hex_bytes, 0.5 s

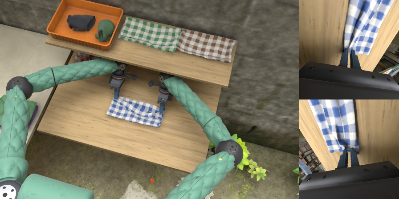R 74 1674 816, -12 89 -44, 24 46 86, 10. L -172 1674 898, -12 89 -44, -24 -46 -85, 9. Base. Camera 1705, 0 89 46, 100 -1 0

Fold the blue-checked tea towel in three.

8088FD77875C7FD7FFE708017137878A57F9801E57800800800
